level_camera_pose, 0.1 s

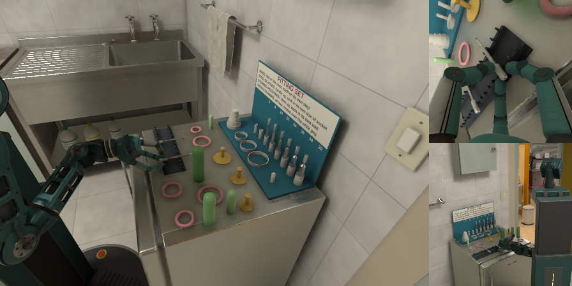R -177 558 625, 76 59 27, -55 81 -20, 20, tips 0 -18 152, 15 9 152, -16 9 152. Base. Camera 588, 1 61 79, 100 -2 0
R456640406576559527445581480020t500500500i500500500m500500500 B500500500

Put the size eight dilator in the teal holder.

R456640406576559527444581480020t500502500i499500500m502499500
